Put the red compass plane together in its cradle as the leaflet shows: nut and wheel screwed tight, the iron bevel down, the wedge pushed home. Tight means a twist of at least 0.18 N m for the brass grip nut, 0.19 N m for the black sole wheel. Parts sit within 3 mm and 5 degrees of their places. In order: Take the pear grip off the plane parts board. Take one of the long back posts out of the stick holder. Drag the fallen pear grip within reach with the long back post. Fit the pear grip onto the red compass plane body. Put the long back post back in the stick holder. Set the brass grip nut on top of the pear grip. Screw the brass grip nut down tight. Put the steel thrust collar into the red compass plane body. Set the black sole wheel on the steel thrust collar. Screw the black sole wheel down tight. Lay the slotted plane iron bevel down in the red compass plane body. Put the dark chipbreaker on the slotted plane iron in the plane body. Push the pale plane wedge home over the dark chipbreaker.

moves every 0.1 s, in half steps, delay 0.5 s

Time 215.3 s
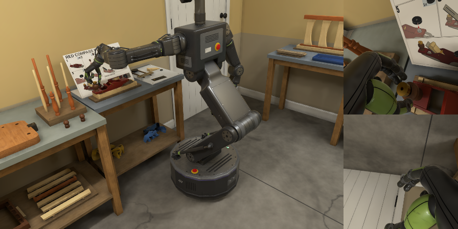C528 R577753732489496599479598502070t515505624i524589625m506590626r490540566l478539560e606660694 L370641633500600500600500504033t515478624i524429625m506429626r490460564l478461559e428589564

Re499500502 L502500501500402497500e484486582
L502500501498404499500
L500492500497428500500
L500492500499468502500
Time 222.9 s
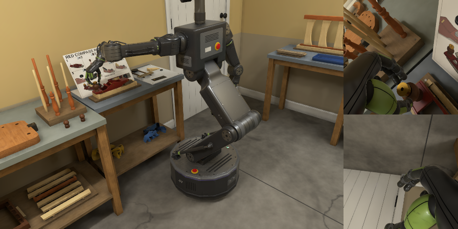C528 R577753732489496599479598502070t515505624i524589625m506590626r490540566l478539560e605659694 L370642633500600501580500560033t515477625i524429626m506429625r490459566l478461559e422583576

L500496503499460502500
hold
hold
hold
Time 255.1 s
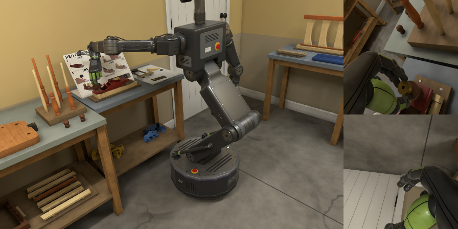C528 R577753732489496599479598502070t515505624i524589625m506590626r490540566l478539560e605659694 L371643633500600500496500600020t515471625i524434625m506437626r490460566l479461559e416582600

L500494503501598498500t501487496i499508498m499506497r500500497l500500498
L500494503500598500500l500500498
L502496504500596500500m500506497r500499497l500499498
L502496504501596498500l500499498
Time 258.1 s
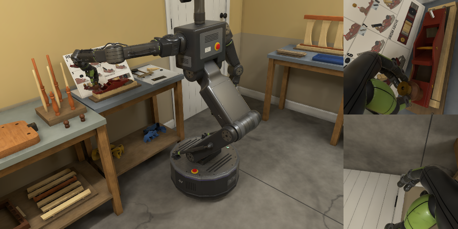C528 R577753732489496599480598502070t515505624i524589625m506590626r490540566l478539560e605659694 L370642632500600500497500400021t514471624i524435626m506437625r490457556l478458551e427584566

L500500503499422502500m501501500r500501506l500500504
L500498503500420503500m500501500l500500503
L499498504500418503500r500499503
L500498503499416502500r500500502l500500502
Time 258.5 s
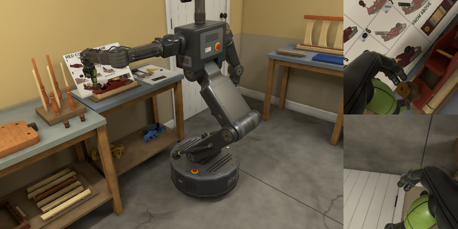C528 R577753732489496599479598502070t515505624i524589625m506590626r490540566l478539560e605659694 L370642632500600499546499411031t515476624i524430626m506430625r490458558l478459552e432587558

L500498503499424502500
L500498503499454502500l501500501
hold
hold
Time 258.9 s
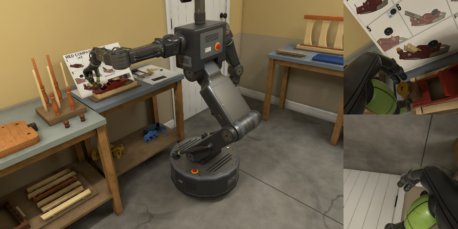C528 R577753732489496599479598502070t515505624i524589625m506590626r490540566l478539560e605659694 L371642632500600500587500451033t515477624i524429626m507429625r490460564l478460557e433587557

L502500501t500497500i500503500m500502500
L503502502498502499500t500495500i500505500m500505500
Lt500495500i500506500
L503498502500502500500t500495500i500506500m500505500
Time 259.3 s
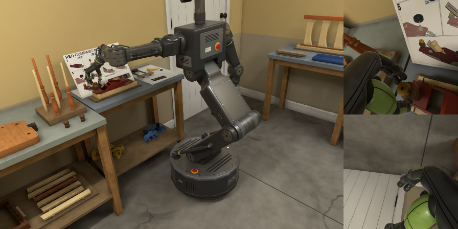C528 R577753732489496599479598502070t515505624i524589625m506590626r490540566l478539560e605659694 L371642632499600500600501500033t515477624i524429626m506429625r490460566l479461559e429585563

L502498501500502500500t500496500i500501500m500502500
L502498501500502500500t500496500m500499500
L503498502500502500500t500496500m500499500
L502498504500508500500t500497499i499505499m500503499
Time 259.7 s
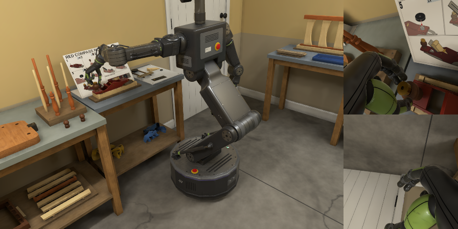C528 R577753732489496599479598502070t515505624i524589625m506590626r490540566l478539560e605659694 L371642632500600500600500499028t515475624i524431626m506431625r490460566l479461559e429585563

L500498503501542498500t501493498i499509498m500507498r500499498l500500498
L499498502500576497500t501488496i499511497m500510497r500500497
L499498502501586498500l500500497
L499496502501580498500t500487496r500500497
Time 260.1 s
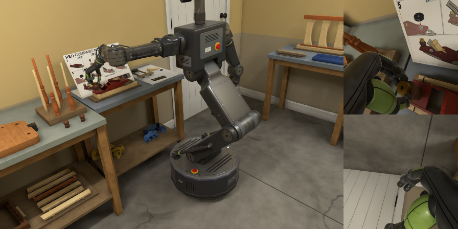C528 R577753732489496599479598502070t515505624i524589625m506590626r490540566l478539560e605659694 L371642632500600499600500498022t515470625i524433626m506433626r490460566l479461559e429586563

L500496500501576498500r500500497l501499498
L500496500501574498500r500500497l501499498
L499496502502576501500r500500497l501499498
L499496502502578501500
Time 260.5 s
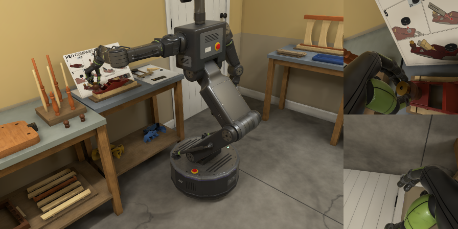C528 R577753732489496599480598502070t515505624i524589625m506590626r490540566l478539560e605659694 L371642632501600499595499469019t516469624i524435626m506434625r490460564l479461558e432587559

Re500500500 L500496500501580498500r500499497l500500498e473484537
L499496502501584498500
L500494503503570500500
L502494504503536500500r499499498l500499498
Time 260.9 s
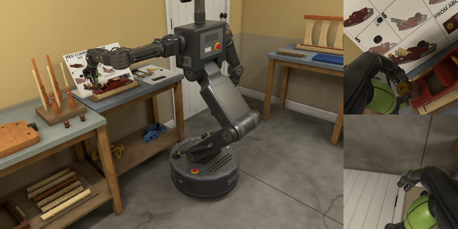C528 R577753732489496599479598502070t515505624i524589625m506590626r490540566l478539560e605659694 L370642632501600499562499422018t516469624i524436625m506435625r490460561l479460555e433587557

hold
L503494502500502500500
hold
Li499507498r500498499l500499500
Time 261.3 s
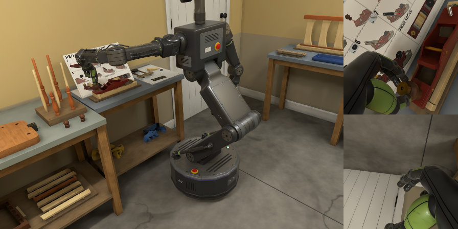C528 R577753732489496599479598502070t515505624i524589625m506590626r490540566l478539560e605659694 L370642632500600499507499400018t516469624i524436625m506435625r491459558l479460553e428584565

Lt500492498i499504499m500504499r500499500
L504494501t500499500i500501500m500501500r500501500l500501500
L504494501499482502500t500502500i500498500m500498500r500501500l500501500
L504498501497446500500t500504500i500496500m500496500
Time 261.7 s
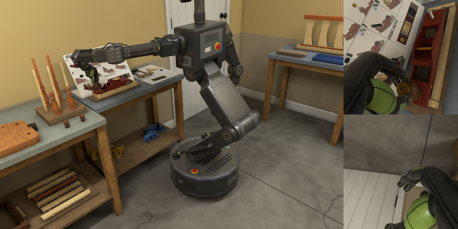C528 R577753732489496599479598502070t515505624i524589625m506590626r490540566l478539560e605659694 L370642632500600500491500400018t516469624i524436625m506435625r490458556l479459551e426584568

L503500502497422500500t500506500i500493500m500493500r500501502l501500501
L503500502499418502500t500506500m500494500r500499504l500501503
L502498504500422503500t500504500m500498500r500500505
L501498506499422502500t500501500i499499500r500501504l500502505
L499500504499422502500r500503504l501500503
L499500504499420502500r500502503l501500503
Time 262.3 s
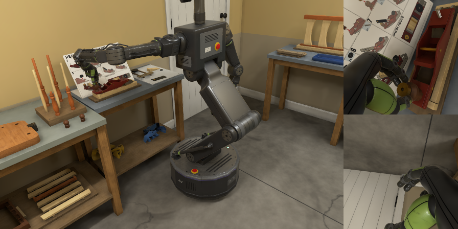C528 R577753732489496599479598502070t515505624i524589625m506590626r490540566l478539560e605659694 L370642632500600499509499400023t515472625i524435625m507433626r490459556l478459551e428585564

L499498504500418503500r500500502l500500503
L500500503500416503500r500500502l500500502
L500500503499410502500
Re500500500 L500500503499426502500r500500502l501500501e467478546
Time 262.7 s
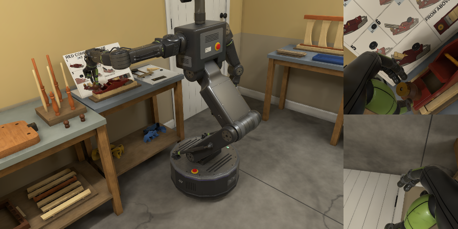C528 R577753732489496599479598502070t515505624i524589625m506590626r490540566l478539560e605659694 L371642632500600499564499423033t515477625i524429625m506429626r490459561l478460554e434587557

L500500503499460502500r500499501
hold
hold
hold
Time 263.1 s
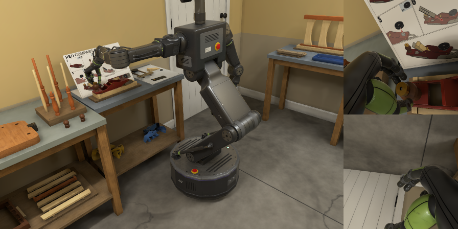C528 R577753732489496599479598502070t515505624i524589625m506590626r490540566l478539560e605659694 L371642633500600500596500473033t515477625i523429625m506429626r490461564l478461558e432587559

L497496500t500494500i500505500m500506500
L496496499500502497500
Lt500494500i500505500m500506500
L499498502500502500500t500494500i500505500m500506500
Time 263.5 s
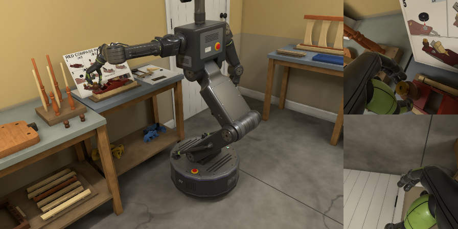C528 R577753732489496599479598502070t515505624i524589625m506590626r490540566l478539560e605659694 L371642633499600500600501507033t515477625i523429625m506429626r490460566l479461559e428584565

Li500505500m500501500
L502498504500502500500t500500499i500506500m500501499
Lt500491498i500503499m500505498
L500498503500502500500t501479493i499509497m499512495r500499498l500500498
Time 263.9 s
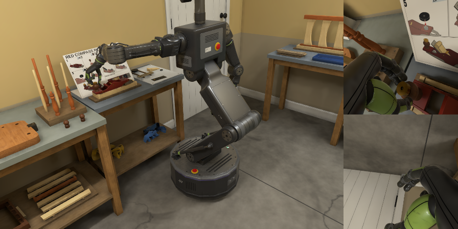C528 R577753732489496599479598502070t515505624i524589625m506590626r490540566l478539560e605659694 L371642632500600500600500507025t515473625i523433625m507433626r490460566l479461559e427584565

L502498501500504500500t503469488i498513494m499516493r500500497
Lt503474490i498511496m499513494l501500497
L500498503t502474490i498512496m500514494r500500497
L500498503500502500500r500500497l501500498
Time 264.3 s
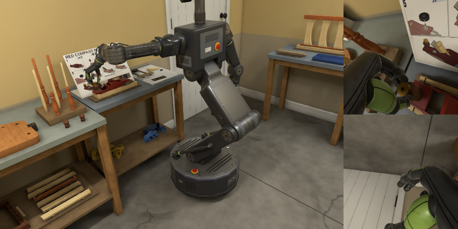C528 R577753732489496599479598502070t515505624i524589625m506590626r490540566l478539560e605659694 L370642632500600500600500505021t515472625i524436626m507435626r490460566l479461559e428584565

Ll500500498
L500498503500504500500r500500497l500500498
L500496503500514500500
L500496503500526500500t502474490r500499497l500500498
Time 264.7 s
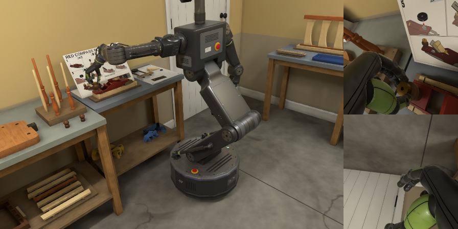C528 R577753732489496599479598502070t515505624i524589625m506590626r490540566l478539560e605659694 L371642632500600500600500503017t516469624i524437625m506436625r490460563l479460557e428584565

L500496503500530500500
L500496503500530500500t502472489i497513495m499515494l500499498
L499496502500532500500r499499499
L498494503500532500500r499499499
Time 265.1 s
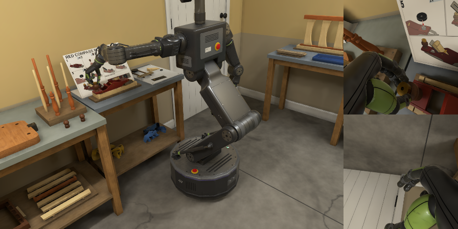C528 R577753732489496599479598502070t515505624i524589625m506590626r490540566l478539560e605659694 L370642632500600500600500502017t516469624i525437625m507436625r491460560l479460555e428584564

L499494502500530500500t503471488l500499499
L500494503500530500500t503469487i498515495m499516493r500499499
L500494503501530498500t503468486i497516494l500499499
L500494503501530498500t502468486r500498499
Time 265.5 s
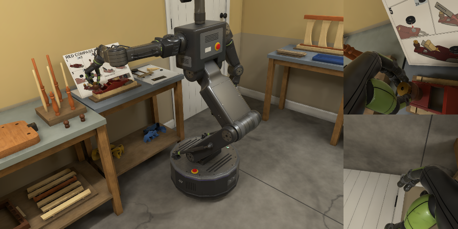C528 R577753732489496599479598502070t515505624i524589625m506590626r490540566l478539560e605659694 L370642632500600500598499481017t516469624i524437625m507436626r491459558l479460553e430586561

L502494501502518501500
hold
L500494503500502500500
hold
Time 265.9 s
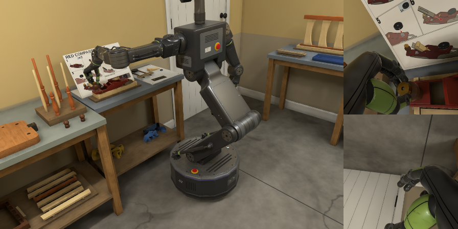C528 R577753732489496599479598502070t515505624i524589625m506590626r490540566l478539560e605659694 L370642632500600499591499459017t517469624i524436625m506437626r490458557l478459551e432587558

Lt500468486i498517494
hold
L503494502500508500500
L503494502500516500500
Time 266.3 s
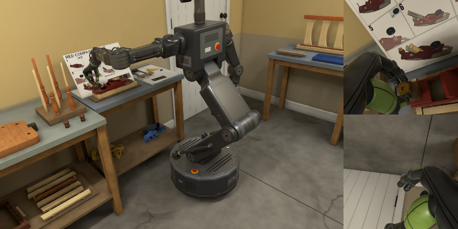C528 R577753732489496599479598502070t515505624i524589625m506590626r490540566l478539560e605659694 L370642632500600500585500447017t518469624i523436625m506438625r490457556l478458551e433587557

L503496502500518500500
L503496502500518500500t499468486
L503494502498518499500
L503494502500518497500
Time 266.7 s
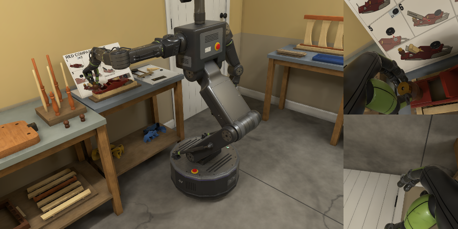C528 R577753732489496599480598502070t515505624i524589625m506590626r490540566l478539560e605659694 L370642632500600500584500446017t517469624i524436625m506438625r490457556l478458551e433587557

L502494501501512498500
hold
hold
L503496502500508500500
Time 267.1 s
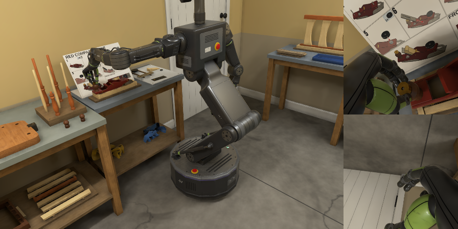C528 R577753732489496599480598502070t515505624i524589625m506590626r490540566l478539560e605659694 L370642632500600500577500436017t517469624i524436625m506437626r490457556l478458551e434587557

L503496502500516500500
L503494502500518500500
L503494502500518500500
L503496502500520500500
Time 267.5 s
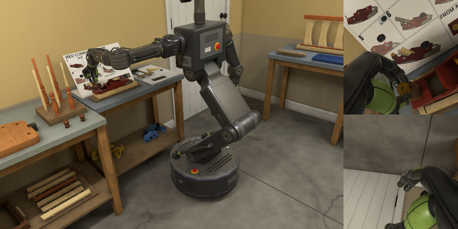C528 R577753732489496599480598502070t515505624i524589625m506590626r490540566l478539560e605659694 L370642632501600500571499430017t516469624i524436625m506437626r490457556l478458551e434587557

L503496502500518500500
L503494502500510500500
hold
hold
